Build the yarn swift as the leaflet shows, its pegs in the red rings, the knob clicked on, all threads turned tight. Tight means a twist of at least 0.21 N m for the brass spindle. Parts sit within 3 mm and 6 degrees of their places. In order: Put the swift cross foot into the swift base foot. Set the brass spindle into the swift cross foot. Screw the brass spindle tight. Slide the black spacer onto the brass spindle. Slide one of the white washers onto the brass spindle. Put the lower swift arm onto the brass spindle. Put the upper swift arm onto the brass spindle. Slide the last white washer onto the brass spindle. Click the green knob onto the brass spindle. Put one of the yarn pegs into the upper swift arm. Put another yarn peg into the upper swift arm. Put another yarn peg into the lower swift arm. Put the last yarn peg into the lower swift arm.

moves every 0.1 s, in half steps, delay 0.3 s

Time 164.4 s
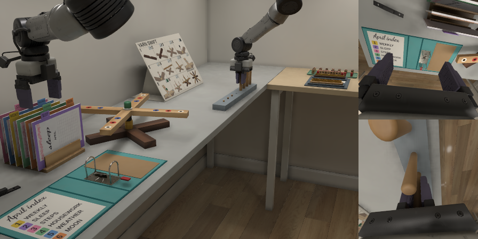C519 R572619722500600500588500452013e609520672 L407578505500600500544500590094e461514447

Re480458552
Re475462550
Re475464546
Re471470545
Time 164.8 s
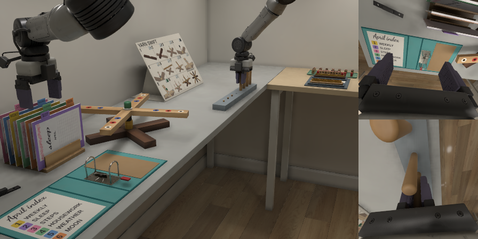C519 R572619722500600500588500452013e608510683 L407578506500600500544500590094e461514447

Re470472541
Re471476535
Re470480531
Re470482529
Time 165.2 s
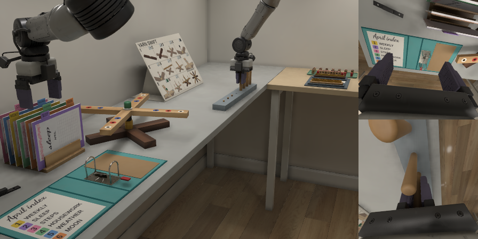C519 R572619722500600500588500452013e603503693 L407578506500600500544500590094e461514447

Re472484527
Re475488522
Re478490518
Re476490518
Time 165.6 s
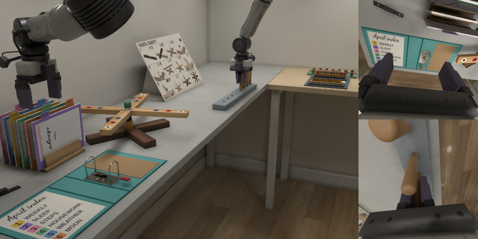C519 R572619722500600500588500453013e596498700 L407578505500600500544500590094e461514447

Re478492516
Re480492513
R500498500e482492513
R500490500e488486512
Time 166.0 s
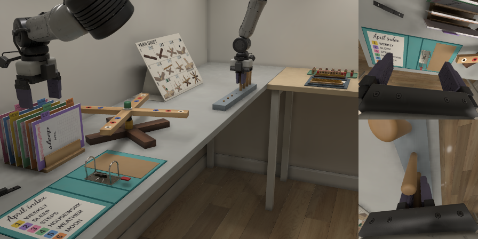C519 R572619722500600500588500452013e591495704 L407578505500600500544500590094e461514447

R500478500
R500460500
R495448495
R481446483498498500500
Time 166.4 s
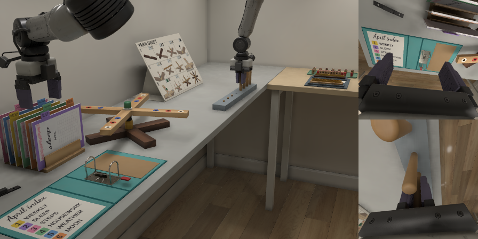C519 R572618722500600500588500452013e588493707 L407578505500600500544500590094e461514447

R462454463498496500500
R440466443500496500500
R426474429500494500500
R419480422500494500500
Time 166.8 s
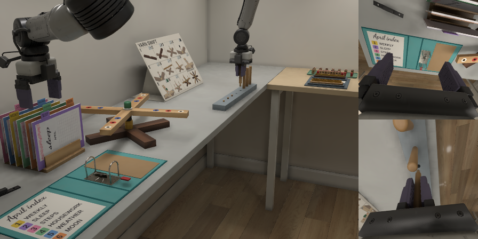C519 R570609720500600500588500453013e587483710 L407578506500600500544500590094e461514447

R417484422500494502500
R419486420500494502500
R419486420498494500500
R419486420498494500500
